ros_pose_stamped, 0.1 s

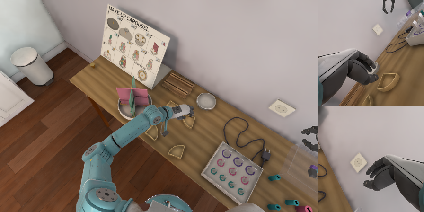R 601 -353 210, 48 13 -87, 84 22 50, 18, tips 15 30 124, 24 63 126, 6 63 126. L 556 137 95, 31 -29 -90, -66 62 -43, 18, tips 15 -31 124, 24 -63 125, 6 -63 125. Base. Camera 139 121 923, 44 18 -88, 39 -92 1
right_pose: {position: {x: 0.6006, y: -0.3534, z: 0.2102}, orientation: {x: 0.590, y: 0.765, z: 0.205, w: 0.158}}
right_gripper: {position: 0.0178}
right_thumb: {thumb_x: 0.0151, thumb_y: 0.0304, thumb_z: 0.1244}
right_index: {index_x: 0.0240, index_y: 0.0634, index_z: 0.1257}
right_middle: {middle_x: 0.0063, middle_y: 0.0630, middle_z: 0.1256}
left_pose: {position: {x: 0.5558, y: 0.1369, z: 0.0949}, orientation: {x: -0.390, y: 0.895, z: -0.201, w: 0.086}}
left_gripper: {position: 0.0176}
left_thumb: {thumb_x: 0.0152, thumb_y: -0.0307, thumb_z: 0.1243}
left_index: {index_x: 0.0243, index_y: -0.0634, index_z: 0.1251}
left_middle: {middle_x: 0.0060, middle_y: -0.0630, middle_z: 0.1251}
base: {forward: 0.0000, left: 0.0000, turn_left: 0.000}

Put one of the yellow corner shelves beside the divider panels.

right_pose: {position: {x: 0.6006, y: -0.3533, z: 0.2102}, orientation: {x: 0.590, y: 0.765, z: 0.205, w: 0.158}}
right_gripper: {position: 0.0181}
right_thumb: {thumb_x: 0.0152, thumb_y: 0.0305, thumb_z: 0.1244}
right_index: {index_x: 0.0239, index_y: 0.0634, index_z: 0.1257}
right_middle: {middle_x: 0.0063, middle_y: 0.0630, middle_z: 0.1255}
left_pose: {position: {x: 0.5558, y: 0.1369, z: 0.0879}, orientation: {x: -0.390, y: 0.895, z: -0.200, w: 0.088}}
left_thumb: {thumb_x: 0.0144, thumb_y: -0.0311, thumb_z: 0.1243}
left_index: {index_x: 0.0243, index_y: -0.0627, index_z: 0.1251}
left_middle: {middle_x: 0.0060, middle_y: -0.0627, middle_z: 0.1251}
base: {forward: 0.0001, left: 0.0002, turn_left: 0.000}
